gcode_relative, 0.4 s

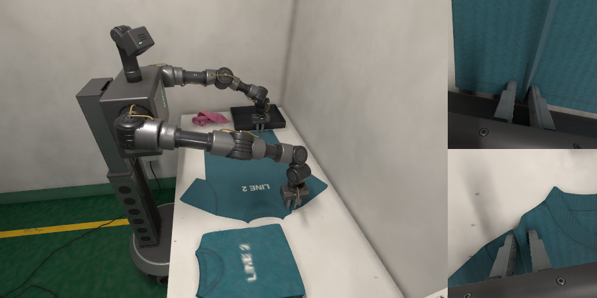R 679 -318 14, 0 0 -100, -100 0 0, 20. L 677 310 15, 0 0 -100, -100 0 0, 20. Base. Camera 331 -957 875, 6 79 -61, 99 -10 -3

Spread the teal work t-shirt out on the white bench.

T1 G91 G1 X-0.6 Y0.2 Z-1.0 A0.0 B0.0 C0.0 S10.0
T2 G91 G1 X0.0 Y0.0 Z0.0 A0.0 B0.0 C0.0 S11.5
